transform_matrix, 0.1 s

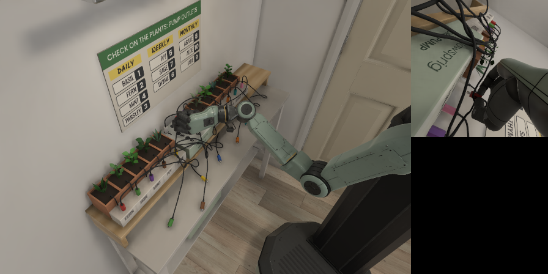R 400 -641 211, 39 -91 -12, 92 39 4, 0, tips 22 42 129, 25 67 132, 8 54 75, -14 52 67. Base. Camera 733 48 884, -39 -57 -72, -83 56 0
matrix: -0.011 0.919 0.394 0.400 0.124 0.392 -0.911 -0.641 -0.992 0.039 -0.118 0.211; gripper: 0.000; thumb: 0.022 0.042 0.129; index: 0.025 0.067 0.132; middle: 0.008 0.054 0.075; ring: -0.014 0.052 0.067
base: 0.000 0.000 0.000

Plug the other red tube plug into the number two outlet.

matrix: -0.011 0.919 0.394 0.400 0.123 0.393 -0.911 -0.641 -0.992 0.039 -0.117 0.211; thumb: 0.023 0.052 0.124; index: 0.026 0.056 0.125
